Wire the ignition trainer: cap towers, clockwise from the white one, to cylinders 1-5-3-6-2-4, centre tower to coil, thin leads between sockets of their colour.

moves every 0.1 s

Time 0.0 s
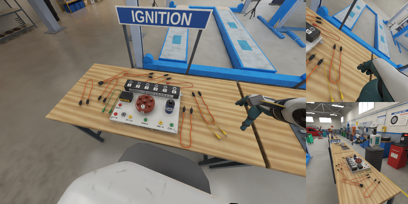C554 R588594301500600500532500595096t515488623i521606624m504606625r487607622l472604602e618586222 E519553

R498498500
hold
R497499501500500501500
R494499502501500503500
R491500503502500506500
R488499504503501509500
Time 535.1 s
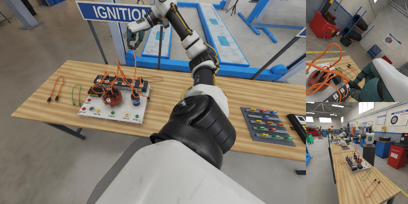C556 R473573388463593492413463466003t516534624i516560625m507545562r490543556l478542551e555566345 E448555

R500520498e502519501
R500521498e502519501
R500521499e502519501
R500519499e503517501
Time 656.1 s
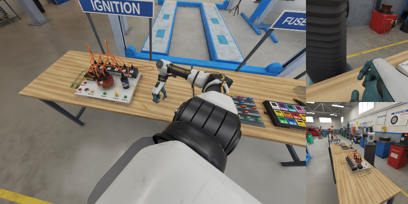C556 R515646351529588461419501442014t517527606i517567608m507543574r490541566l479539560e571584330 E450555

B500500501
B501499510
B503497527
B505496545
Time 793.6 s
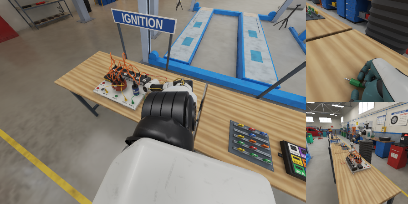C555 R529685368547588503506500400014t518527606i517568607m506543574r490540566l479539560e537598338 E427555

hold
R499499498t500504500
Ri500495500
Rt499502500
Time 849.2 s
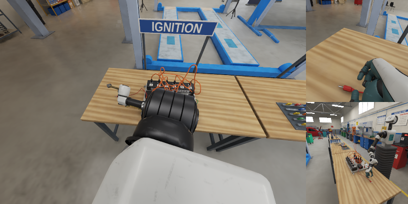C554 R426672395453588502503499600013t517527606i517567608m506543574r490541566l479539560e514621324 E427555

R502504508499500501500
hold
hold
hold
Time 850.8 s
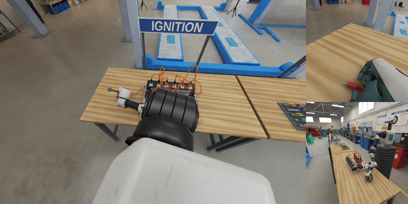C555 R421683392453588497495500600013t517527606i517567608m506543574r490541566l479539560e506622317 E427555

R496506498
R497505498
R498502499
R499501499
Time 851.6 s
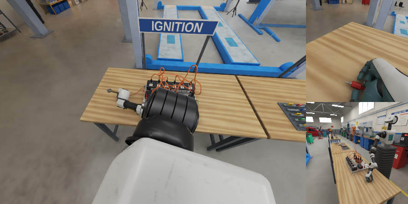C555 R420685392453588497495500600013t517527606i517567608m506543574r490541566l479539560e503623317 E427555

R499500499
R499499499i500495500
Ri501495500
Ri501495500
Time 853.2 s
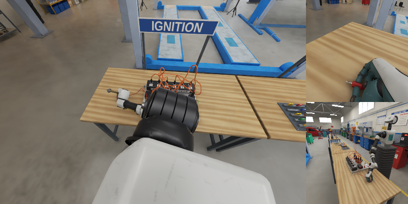C555 R420685392453588497495500600001t518534606i519557608m507543566r490541559l479540554e502623317 E427555

R500497499t501505498m500500497l500501498
R500492499501499499500r500501498l500501498
R500484499502498498500m500501498r500501498
R500477498504497494500l500501499
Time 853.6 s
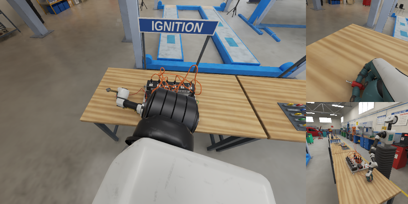C555 R420681392456590498493498600002t518534606i518557608m507544564r490542557l478541552e504622317 E427555

R501472495506495490500m500501499r499501499
R503467492509492484500
R507464489512489478500t500506497
R513465485514488475500t501508496i502491495
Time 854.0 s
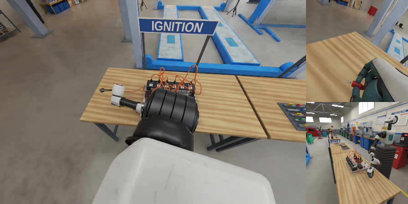C555 R423668389480598508478487597002t518534606i518557608m507545563r490542556l478542551e507622318 E427555

R519468482515488474500t501509495i502490494
R527472478515489473500t501510495i502489494
R532478475514489473500t501512494i502488493
R536483473513490474500t501512493i503487492
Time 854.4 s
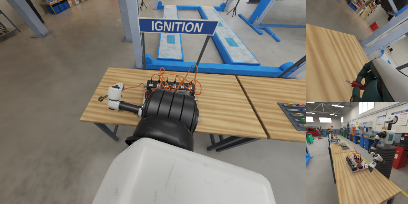C555 R436657381514595529456480588001t518534606i520556608m507545563r490542556l478542551e512625313 E427555

R539487472512491476500
R541491472511493478500
R542494473511494479500
R542497475511494480500
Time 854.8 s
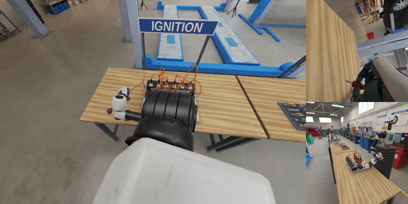C555 R453654371536582545443482580001t517535606i519556607m507545563r490542556l478542551e524627304 E427555

R543499476510494481500
R543501476509495481500
R542505477509495481500
R539510479509495483500
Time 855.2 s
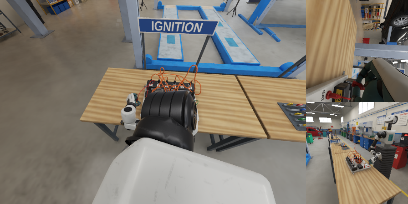C555 R474654361553559561431489571001t517535606i519556607m507545563r490542556l478542551e539626292 E427555

R534515481507495486500t502512494
R524518484504496490500t501507496i502491495r500501499
R514518489502497494500t501504498i501494497
R507517493501499497500
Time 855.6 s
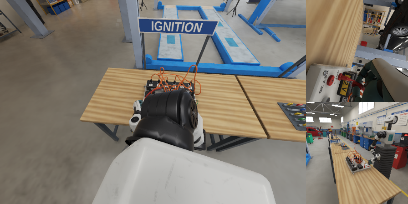C555 R483661356556549567426494567001t518534606i519557608m507545563r490543556l478542551e548623284 E427555

R503513496500500498500
R500506498500500499500
R499501499
hold
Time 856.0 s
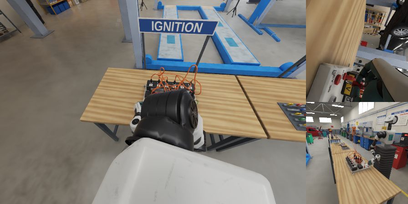C555 R484664355557548567426494567002t518534606i518557608m507545563r490543556l478542551e548623282 E427555

hold
hold
hold
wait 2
R499501499
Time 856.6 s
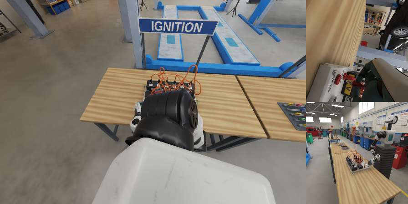C555 R484664355557548567426494567002t518534606i518557608m507545563r490543556l478542551e548623282 E427555

R499504498
R499506498
R499506498
R499505498
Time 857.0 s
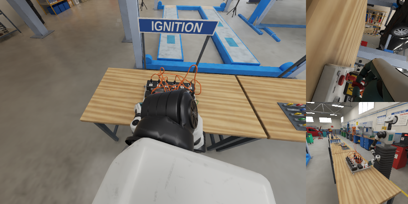C555 R485667355557548567426494567002t518534606i518557608m507545563r490543556l478542551e547623282 E427555

R499504499
R499503499
R499502500
R499502499
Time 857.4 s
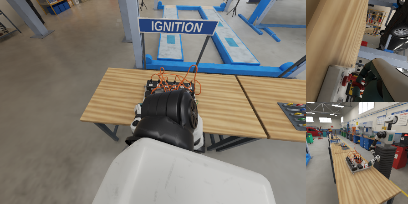C555 R485669355557548567426494567002t518534606i518557608m507545563r490543556l478542551e547623281 E427555

R498502499
hold
Rt500505497i502493496
Rt500507496i502491495
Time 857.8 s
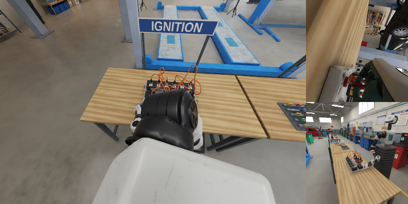C555 R484669355557548567426494567002t517534606i519557608m507545563r490543556l478542551e546624281 E427555

R500500500t501508496i502490495
Rt501509495i502489493
Rt502514492i503484490r500500501
R500502499t504524484i504476481m500500501l501500501
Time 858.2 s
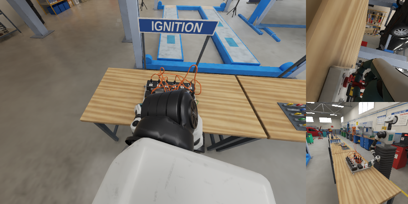C555 R484670355557548567426494567002t517535606i522557608m507545563r490543556l478542551e547623281 E427555

R501503498t506531476i504471472
R501504498
R501506498t508531476i508470472m500500499r500500499l500500499
R501507498
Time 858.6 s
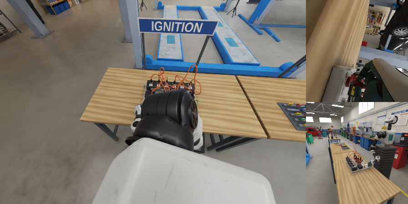C555 R485671355557548567426494567000t515537605i518559608m507545564r490543557l478542552e546624281 E427555

R500506498i509468471
R500507498
R501508498
R501507498
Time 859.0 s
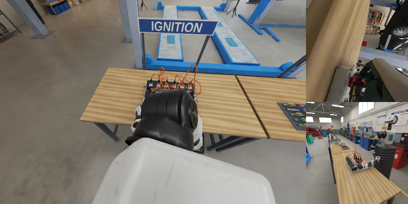C555 R485672355557548567426494567000t514539605i518560608m507545563r490543556l478542551e546624281 E427555

Rt508527478
hold
hold
hold
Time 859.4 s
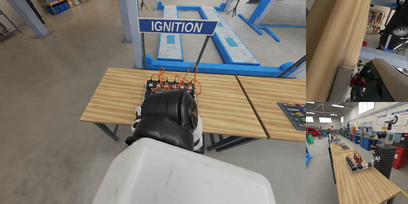C555 R485673354557548567426494567000t515539605i518560608m507545563r490543556l478542551e546624281 E427555

R499500500t505518488i505476485
R499497500t501503498i501495498
R499497500t500498500i500501500
Rt499497499i499504500
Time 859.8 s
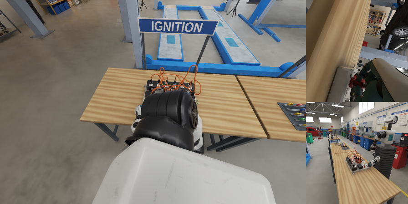C555 R485673354557548567426494567000t515537605i518560608m507545563r490543556l478542551e546624281 E427555

Rt500492500i499508500m500500502r500499501l500499501
Rt501489502i499509500m500499506r500497503
Rt502491502i499506500r500498506l501498505
Rt502496501i500501500m500500506r500499504l501499503
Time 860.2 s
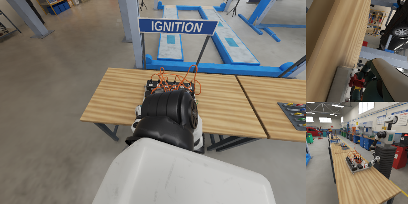C555 R485673354557548567426494567015t515527606i517569608m507544568r490540559l478540553e546624281 E427555

R497497499i500498500m500500506r500500503l500500504
R493492496499501502500t501501500r500500502l500499504
R487486494498502505500m500500503
R481478498497504508500r500500502l501499503
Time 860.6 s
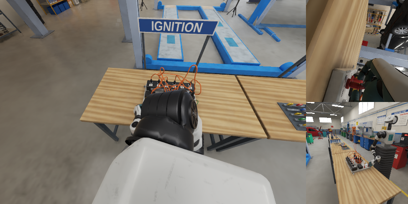C555 R482670353556551565427493568014t517527606i517568608m507544573r490540563l478539558e545624279 E427555

R477472503495505511500r500500502
R473469509494505513500m500500501r500500502
R473470512494505512500r500500502
R475473511495504510500
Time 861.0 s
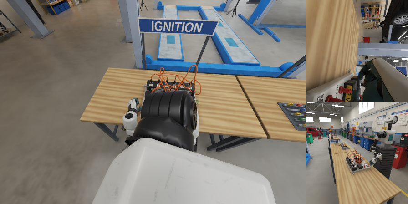C555 R473660355551564558433487573014t517527607i517567608m507544574r490540565l479539559e539627285 E427555

R479477509495503508500
R484482506497502506500
R487486504498501504500
R493492502499501502500
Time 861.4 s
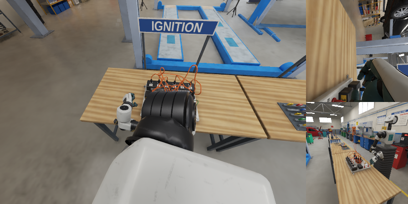C555 R465652359546573551438485577014t517527607i517567608m507544574r490540566l479539559e533628290 E427555

hold
hold
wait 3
R500499498
hold
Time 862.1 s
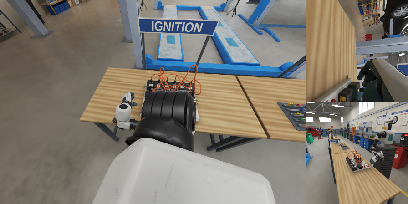C555 R465651359545573551439485577014t517527607i517567608m507544574r490540566l479539559e532628291 E427555

hold
hold
E505500
E520500
E543500
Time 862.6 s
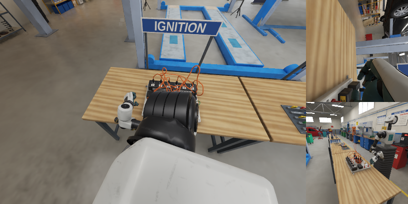C555 R468651360546573550440485579014t517527607i517567608m507544574r490540566l479539559e534628290 E429555

E571500
E598500
E622500
E643500
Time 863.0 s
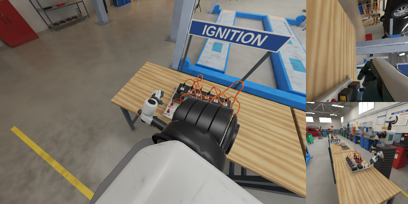C555 R524651361563573525479485597014t517527607i517567608m507544574r490540566l479539559e555628270 E454555

E660500
E671500
E675500
E675500
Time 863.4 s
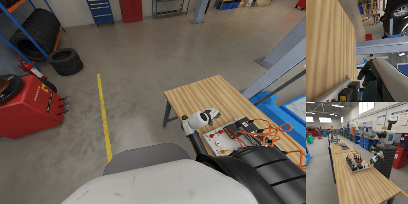C555 R595651322566573483540485590014t517527607i517567608m507544574r490540566l479539559e566628231 E490555

E669500
E657500
E639500
E618500
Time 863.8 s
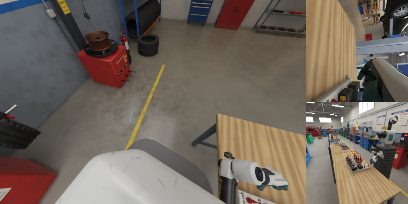C555 R631651232536573442591485537014t517527607i517567608m507544574r490540566l479539559e546628186 E534555

E593500
E564500
E536500
hold
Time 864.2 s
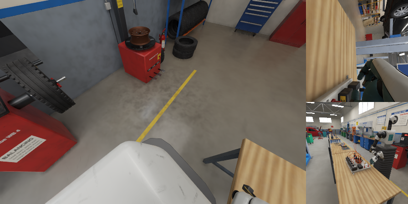C555 R625651197519573435598485511014t517527607i517567608m507544574r490540566l479539559e532628175 E549555

hold
hold
hold
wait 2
B500502500
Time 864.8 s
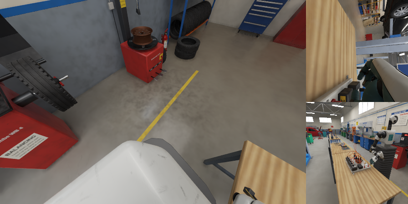C555 R625651195518573435598485510014t517527607i517567608m507544574r490540566l479539559e531628175 E550555

B499508500
B497519500
B495531500
B493541500
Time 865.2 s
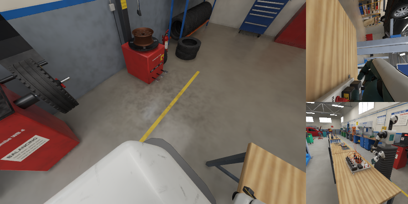C554 R624651196518574435598485510014t517527607i517567608m507544574r490540566l479539559e530629176 E550555

B492548500
B491552500
B491552500
B492549500
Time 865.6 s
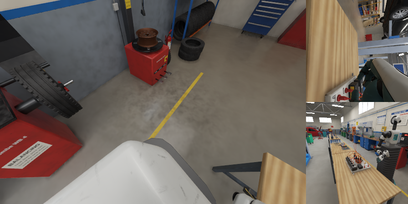C555 R625651195518573435598484510014t517527607i517567608m507544574r490540566l479539559e534628173 E550555

B493543500
B494535500
B496524500
B498513500
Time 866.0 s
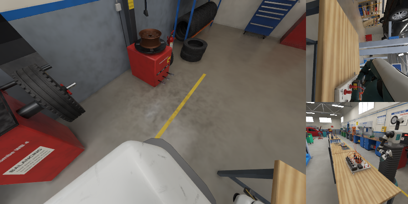C555 R626650194519573434598484510014t517527607i517567608m507544574r490540566l479539559e533628172 E550555

hold
hold
hold
hold
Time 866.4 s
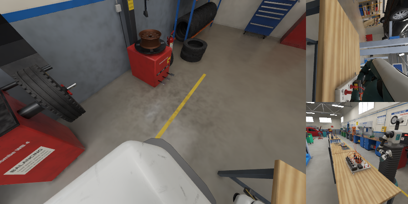C555 R625651195518574435598485510014t517527607i517567608m507544574r490540566l479539559e531628175 E550555

hold
hold
hold
hold
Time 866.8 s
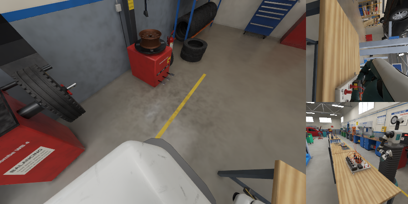C555 R625651195518573435598484510014t517527607i517567608m507544574r490540566l479539559e531628175 E550555

hold
R500499501 E494500
E478499
E455498
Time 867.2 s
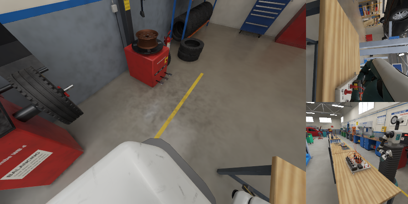C555 R627651201521573435598485515014t517527607i517567608m507544574r490540566l479539559e534628176 E547555

E428496
E402494
E378493
E357492
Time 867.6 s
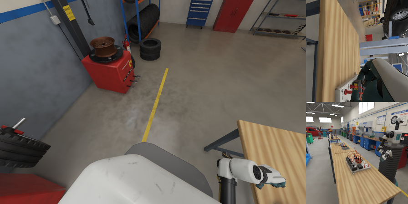C553 R629651255546573450583485553014t517527607i517567608m507544574r490540566l479539559e554629195 E523554

E340491
E329491
E323490
E323490
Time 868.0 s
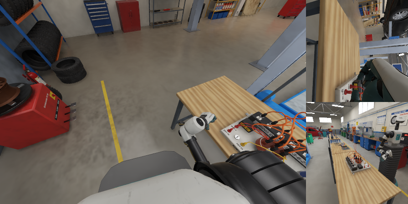C551 R581652335568573493526485595014t517527607i517567608m507544574r490540566l479539559e566629240 E481551

E327490
E338491
E353492
E373493
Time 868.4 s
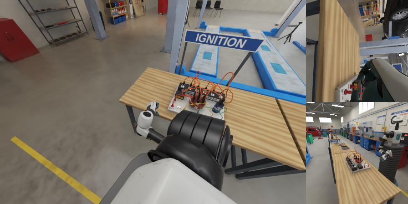C549 R497653362556573538460485590014t517527607i517567608m507544574r490540566l479539559e546630279 E442549

E396495
E423496
E452497
hold
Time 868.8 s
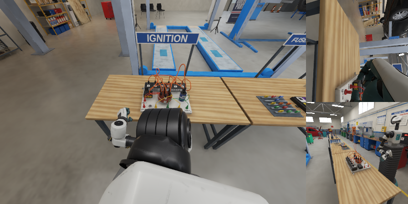C548 R457653355542573553434485574014t517527607i517567608m507544574r490540566l479539559e529630291 E424548

hold
hold
hold
hold
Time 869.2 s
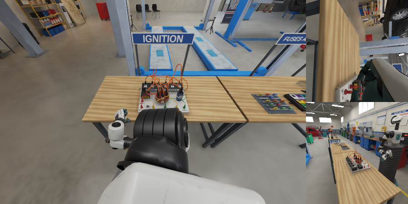C548 R453653353540573555432485571014t517527607i517567608m507544574r490540566l479539559e527630292 E422548

hold
hold
hold
hold
